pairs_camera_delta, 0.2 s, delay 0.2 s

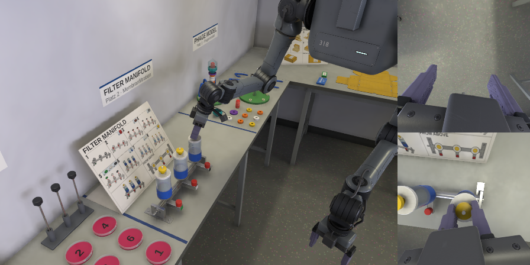R -16 5 1247, -30 76 58, 18 -55 82, 28. L 412 384 938, 0 83 56, -65 -42 63, 94. Base. Camera 904, 0 -83 -56

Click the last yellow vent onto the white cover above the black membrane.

R: position x=+1 y=-4 z=-2 rotation rx=+0.0 ry=+0.2 rz=-0.5 grip=-10 | L: position x=+1 y=+0 z=-1 | base forward=+0 left=+0 turn_left=+0.0
